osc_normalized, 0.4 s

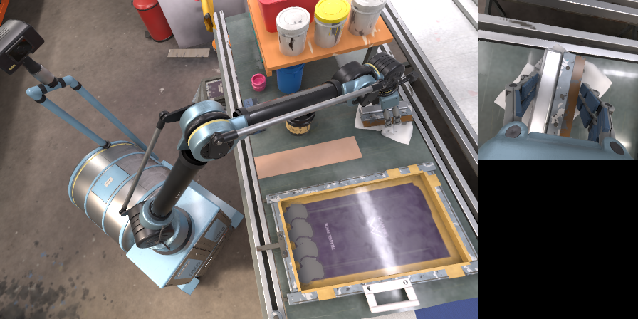R 748 814 32, 29 24 -93, 63 -77 0, 84. Camera 723 134 893, -35 25 -90, 80 58 -15

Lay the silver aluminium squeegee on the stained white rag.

[0.000, 0.006, -0.006, 0.003, 0.000, -0.014, -0.86]
